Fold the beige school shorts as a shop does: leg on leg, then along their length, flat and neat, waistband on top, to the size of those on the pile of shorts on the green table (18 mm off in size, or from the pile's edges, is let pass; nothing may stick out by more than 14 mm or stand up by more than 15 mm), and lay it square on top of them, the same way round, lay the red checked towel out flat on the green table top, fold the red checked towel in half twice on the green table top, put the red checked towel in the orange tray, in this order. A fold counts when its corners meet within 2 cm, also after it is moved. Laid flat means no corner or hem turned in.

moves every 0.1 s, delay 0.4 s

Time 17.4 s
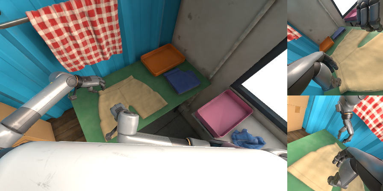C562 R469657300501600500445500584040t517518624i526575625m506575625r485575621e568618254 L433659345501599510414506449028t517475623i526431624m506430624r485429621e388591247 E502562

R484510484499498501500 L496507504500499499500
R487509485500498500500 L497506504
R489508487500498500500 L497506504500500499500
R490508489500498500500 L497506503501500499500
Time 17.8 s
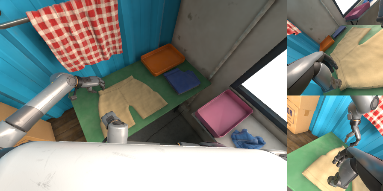C562 R459662291501600501441500581040t517518623i526575625m506575625r485575621e561619253 L431663347503599511415508448031t517477623i526429624m506429624r485429621e389593248 E502562

R491507490500498500500 L498505503
R493506491500498500500 L498505503
R495505493500498501500 L498504502500500499500
R496504494 L498503502
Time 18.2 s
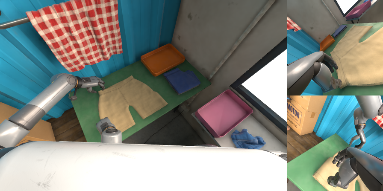C562 R453666285500600500439500579040t517518623i526575625m506575625r485575621e556619251 L429666349504599511415509447031t517477623i526429624m506429624r485429621e390594250 E502562

R498503496500499500500
hold
hold
hold
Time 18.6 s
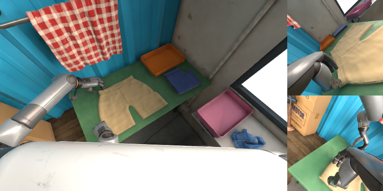C562 R449669281500600500436500577040t517518623i526575625m506575625r485575621e554619250 L428668350505599511416510447031t517477623i526429624m506429624r485429621e391595251 E502562

R500503500500501500500 L500503500
R500506500500502501500 L500507501
R500507500501502501500 L500509501499500499500
R500509500502502501500 L500510501
R500510499502502502500 L500511501499500500500
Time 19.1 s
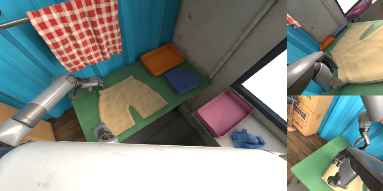C562 R448670280500600500436500576040t517518624i526575625m506575625r485575621e554619249 L428669350505599511416511447031t517477623i526429624m506429624r485429621e391595251 E502562

R501510499502503501500 L500511502499500500500
R500509499502503501500 L500511502
R500509499502503501500 L500510501499500499500
R500508500501502501500 L500509501
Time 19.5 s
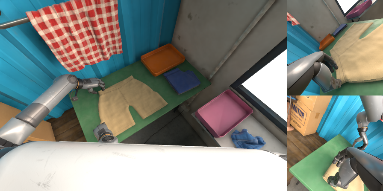C562 R448673280499600502438498578040t517518624i526575625m506575625r485575621e553619248 L428672350506599510416511447031t517477623i526429624m506429624r485429621e393596253 E502562

R500506500501501501500 L500507501
R500504500 L500504501
hold
hold
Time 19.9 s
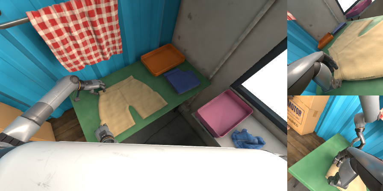C562 R448677280497600505442494581040t517518624i526575625m506575625r485575621e553620246 L427677351507599509416511447031t517477623i526429624m506429624r485429621e395598255 E502562

hold
R500502500e501500503 L500502500
R500503500e500500503 L500503500
R501503500e500500501 L500503500
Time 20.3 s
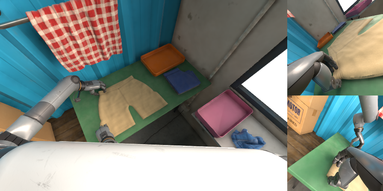C562 R448679280497600506442493581040t517518624i526575625m506575625r485575621e553620246 L427679352507599509416511447031t517477623i526429624m506429624r485429621e396599256 E502562

hold
R500500500
Lt500501501
hold
hold
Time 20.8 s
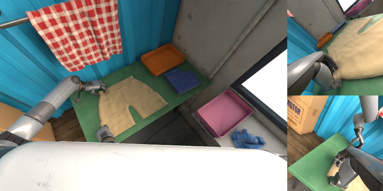C562 R448680279496600506442493581040t517518624i526575625m506575625r485575621e553620247 L427680351507599509416511447031t517477623i526429624m506429624r485429621e397599256 E502562

R500501500 L500502499
R500503500 L500503500
hold
L500504499
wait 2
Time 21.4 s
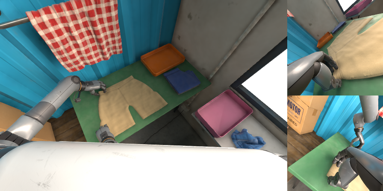C562 R448680280496600506442493581040t517518624i526575625m506575625r485575621e552620247 L427680352507599509416511447031t517477624i526429624m506429624r485429621e396599257 E502562

R500501501t500505500i500495500m500495500r500495500 L500503500t500495500i500504500m500504500r500505500
R499501501 L500502500
R499501502i500495500m500495500r500495500 L501502500t500495500i500504500m500504500r500505500
Rt500504500i500495500m500495500r500494500 Lt500495499i500504500m500504500r500505500
R499501502t500504500i500495500m500495500 L502502501t500495499i500504500m500504500r500505500
R499501502t500504500i500495500m500495500r500494500 Lt500495500i500504500m500504500r500505500
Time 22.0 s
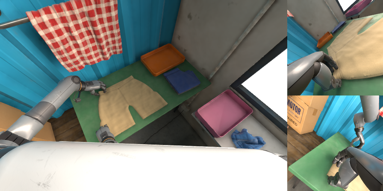C562 R448681280496600506442493581039t517519623i526574625m506574625r485574621e552620247 L427680352507599509416510447030t517476624i526430624m506430624r485430621e396599257 E502562

R500502502t500505500i500495500m500495500r501494500 Li500504500m500504500r500506500
R500502502t500505500i500495500m500495500r501494500 L501501501t501496500i500504500m500504500r500506500
R500502503t500506500i500495500m500495500r501494500 Lt501495500i500505500m500505500r501506500
R499502503t500506500i500495500m500495500r501494500 Lt501494500i500505500m500505500r501506500
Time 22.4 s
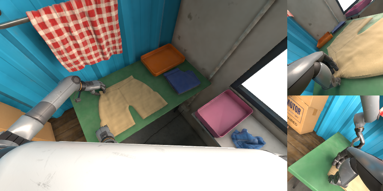C562 R448681280497600506442493581028t517522624i525567625m506567625r486567621e552620247 L428680352507599509416510447019t516471623i525436624m506436624r486437621e397599257 E502562

Rt500507500i500495500m500495500r501494500 L501501501i500505500m500505500r501506500
R500502502t500507500i499495500m500494500r501494500 L502502501t500494500i500505500m500505500r501506500
R500502502t500508500i499494500m500494500r501494499 Lt500493499i499505500m500505500r500505499
R499502502t500508500i499494500m500494500r501494499 Lt500492499i499506500m500505500
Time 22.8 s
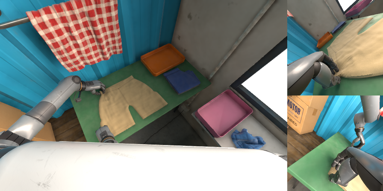C562 R448681281496600506442493581019t517526624i525561625m506561625r486560621e552620247 L428680352507599509416510447012t516468624i525440625m506440624r487444621e397599257 E502562

R499502503t500509499i499494499m500494499 L501502501t500492499i499506499m500506500
Rt501509499i499494499m500495500 Lt500497499i499506498m500506499
Rt501510499 L501502501t502484495i499509497m500505497
R501502501500501500500t501511497i500495499m500497499 Lt504472488i499516493m500508495
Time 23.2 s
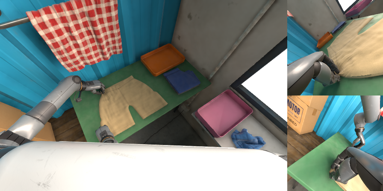C562 R447681281496600506442493581007t516532624i524555625m506554625r487552621e551619248 L428680352507599509416510447002t516464624i524446625m506446625r487451621e397599257 E502562

Rt503525491i499487495m500493496 Lt505463482i498520490m500510494
R500503501t505535484i498481491m500489494
Rt505536482i499482491m500488493
hold
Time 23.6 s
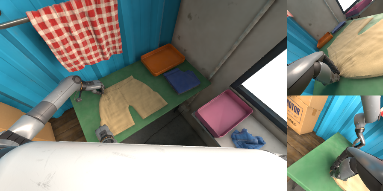C562 R447681281496600506442493581000t516536625i524551625m506550626r487548621e551619248 L428680352507599509416510447000t516464625i524449625m506449625r487452621e397599257 E502562

hold
Li499517492
R501500501 L500501501
R501497501 L500499501t507469485
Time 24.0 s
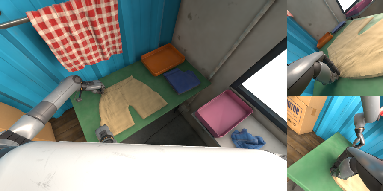C562 R447681281496600506443493582000t515540624i523546623m506550625r487548620e551619247 L429680352507599509416511447000t514458623i524452624m506448626r487452621e397600257 E502562

R501493501 L500497500
R501489500 L501495500m500513493
R502486500 L501493500501500501500
R503485501 L502492500502500502500i499515492
R503485502 L502492501503500502500
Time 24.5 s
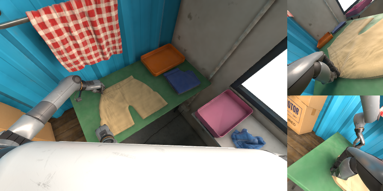C562 R447680281497600506443493582000t515540624i523546623m506550625r487548620e551619247 L429680352507599509416511447000t512453621i523454623m506447626r487452621e397599257 E502562

R504485503e506499505 L503492501503500501500
R505485504 L503492502504499502500
R506485504500501500500 L503493502504499503500t505498500i500499500m500505497r500496500
R507485504500502500500 L504493501504500503500i500498500
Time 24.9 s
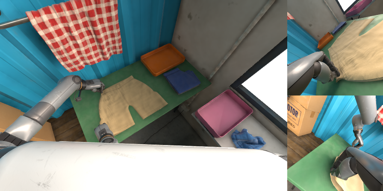C562 R448674282496600506443493582000t515540624i523546623m506550625r487548620e553620247 L429677352505599511416510447000t513451621i523455623m506446627r487452621e396599256 E502562

R508486504500502500500 L505492501504500502500t505496499i500500499m500506496
R506490503500502500500 L504494501504499502500t505492497i500503498m500508496
R503495502 Lt504493497i500503499m500507496
Lt504495498i500502500
